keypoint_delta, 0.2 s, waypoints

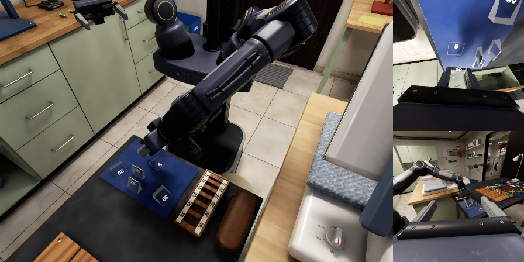R -277 294 717, 59 7 -80, -80 -1 -59, 110. L -139 525 401, -55 82 18, -57 -21 -80, 36. Camera 584, 0 75 67, 100 1 0

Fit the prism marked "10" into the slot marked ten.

R500500500500500500500500500 L512494498530514516493503456
